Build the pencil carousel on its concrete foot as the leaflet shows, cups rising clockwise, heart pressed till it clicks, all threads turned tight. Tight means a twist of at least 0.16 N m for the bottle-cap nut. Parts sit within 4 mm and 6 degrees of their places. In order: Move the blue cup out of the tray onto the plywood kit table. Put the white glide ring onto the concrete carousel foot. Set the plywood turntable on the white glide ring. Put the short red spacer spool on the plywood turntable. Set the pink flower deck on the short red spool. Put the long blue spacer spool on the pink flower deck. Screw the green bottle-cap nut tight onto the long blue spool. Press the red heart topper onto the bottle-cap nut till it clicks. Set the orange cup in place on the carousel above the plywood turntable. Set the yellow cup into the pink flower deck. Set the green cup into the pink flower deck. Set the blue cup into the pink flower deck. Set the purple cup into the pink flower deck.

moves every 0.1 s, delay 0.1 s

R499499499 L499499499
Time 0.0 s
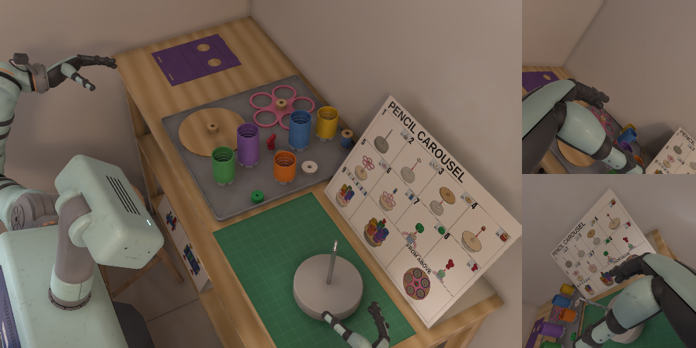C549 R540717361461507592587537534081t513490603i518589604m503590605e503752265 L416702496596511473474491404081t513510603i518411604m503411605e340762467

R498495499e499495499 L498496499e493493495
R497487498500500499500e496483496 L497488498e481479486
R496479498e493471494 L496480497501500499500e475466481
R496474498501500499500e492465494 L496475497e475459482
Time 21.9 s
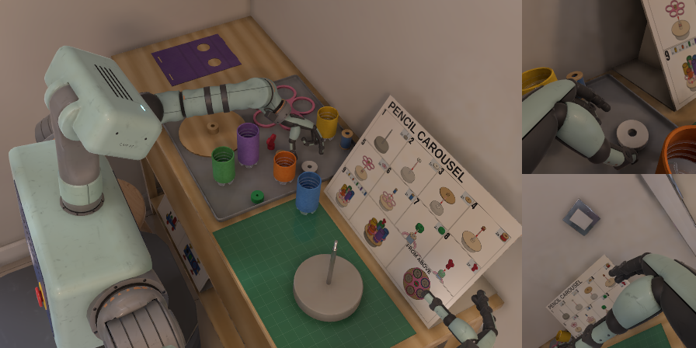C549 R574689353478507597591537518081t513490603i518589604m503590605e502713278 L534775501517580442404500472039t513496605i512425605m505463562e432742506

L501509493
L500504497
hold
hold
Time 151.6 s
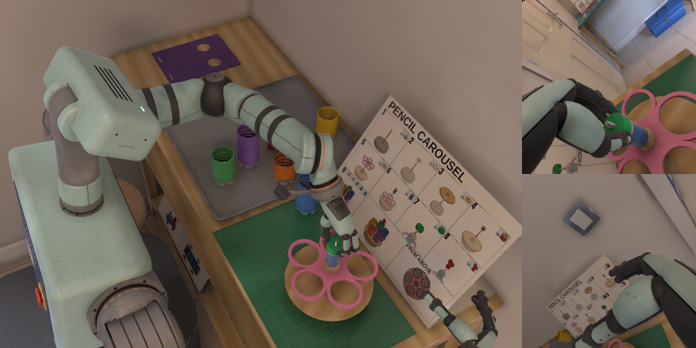C549 R574689352478507597591537518081t513490603i518589604m503590605e502713278 L540736407500600500437500578022t518479604i519444606m504445604e478703480

L499502501500503500500
hold
Lt495465483
L498501501t496473490i498521492m501508497
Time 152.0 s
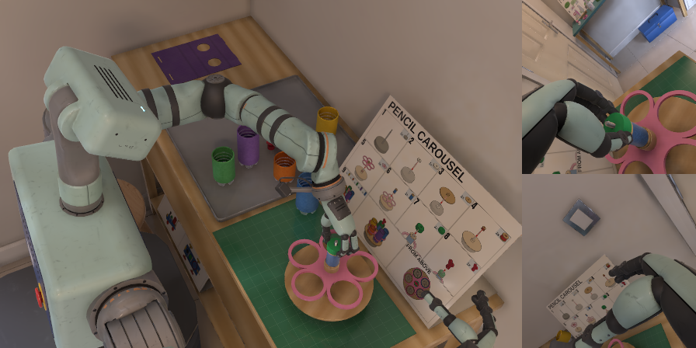C549 R574689352478507597591537518081t513490603i518589604m503590605e502712278 L540736407500600500440500580022t518479604i519444606m504445604e478704480

L498500501t498490498i499507498m500503499
L498499501t500501500i500499500m500499500
L498498501t500501500i500499500
Lt500502500i500499500m500498500
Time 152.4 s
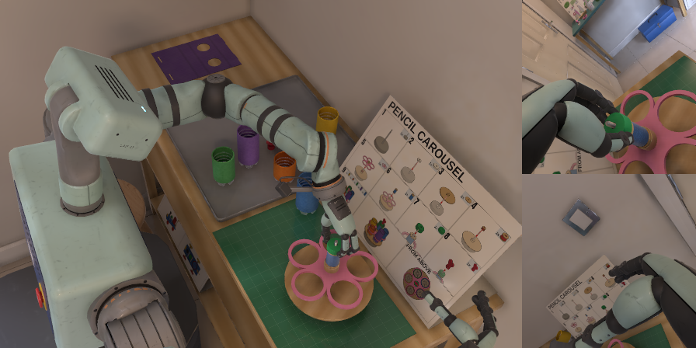C549 R574689352478507597591537518081t513490603i518589604m503590605e502713278 L540736408500600500440500580026t519481604i519441606m503443605e478703480

Lt499502500i500499500m500498500
Lt498505500i500495500m500494500
Lt496510500i499489499m500488500
Lt496508500m500491500
L499493501t496505500i499494499
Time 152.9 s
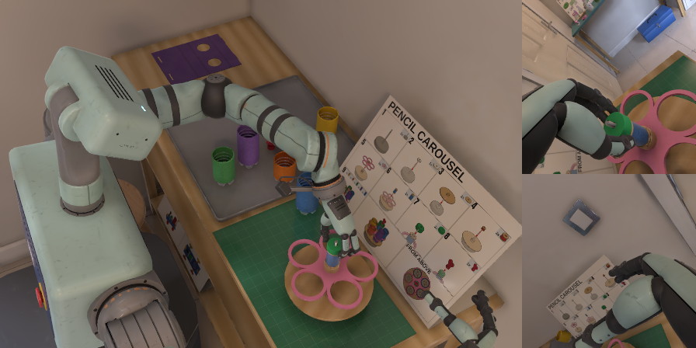C549 R574689352478507597591537518081t513490603i518589604m503590605e502713278 L540736408500600500440500580036t517485604i519436606m503437605e478704480

L498486503500501500500i499499500
L498477508500505500500
L498469516500508500500t499500500
L496466527500512500500
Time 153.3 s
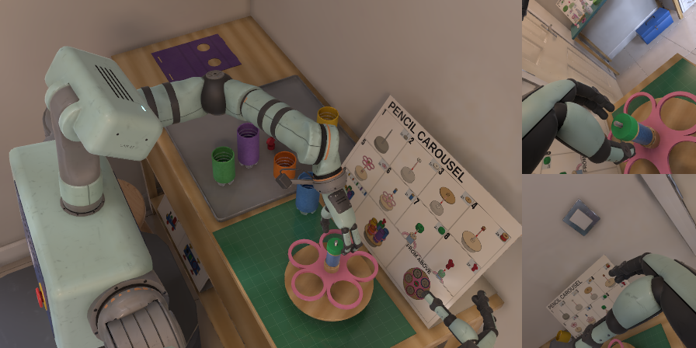C549 R574689352478507597591537518081t513490603i518589604m503590605e502713278 L540729410499600500444499583046t513490604i518431605m503432605e478699482

L494467538500516500500
L492475546500516500500
L490486551500514500500
L487498552500510500500
